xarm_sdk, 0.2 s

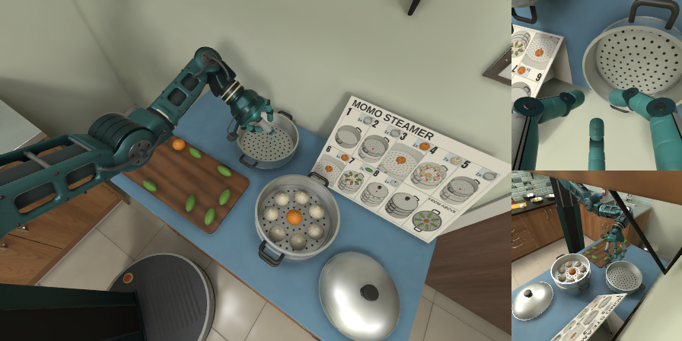R 676 225 191, 52 -9 -85, -8 99 -15, 34, tips 0 -25 152, 22 13 152, -22 13 152. Base. Camera 437 -174 739, 23 44 -87, 90 -44 1
arm.set_servo_cartesian([676.3, 224.9, 190.7, -169.8, 30.4, -170.4])
arm.set_gripper_position(196)
arm.move_thumb(0.0, -25.1, 152.1)
arm.move_index(21.7, 12.6, 152.5)
arm.move_middle(-22.3, 12.9, 152.4)
base.move(0.0, 0.0, 0.0)

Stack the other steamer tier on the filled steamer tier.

arm.set_servo_cartesian([662.2, 244.3, 190.0, -159.7, 23.9, -152.0])
arm.set_gripper_position(195)
arm.move_thumb(0.0, -24.4, 152.2)
arm.move_index(21.6, 12.6, 152.5)
arm.move_middle(-22.4, 12.5, 152.4)
base.move(0.3, 0.0, 0.0)
